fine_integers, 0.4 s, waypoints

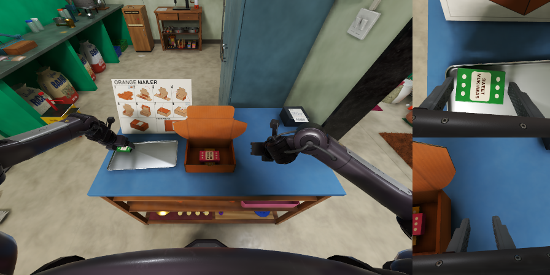R 510 -227 950, 60 -3 -80, -3 -100 2, 35. L 612 439 826, 34 -2 -94, -8 -100 0, 86. Base. Head 0 50. Camera 133 1 1475, 64 0 -77, 0 -100 0
50952,-22680,94989,29562,-289,9840,3480,61211,43900,82627,30835,-1225,5367,8563,0,0,0,-15,8720

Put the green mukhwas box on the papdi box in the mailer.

50947,-22672,94994,29608,-290,9742,3481,61244,43947,82706,30798,-1203,5309,7963,2,-7,2,-11,8718
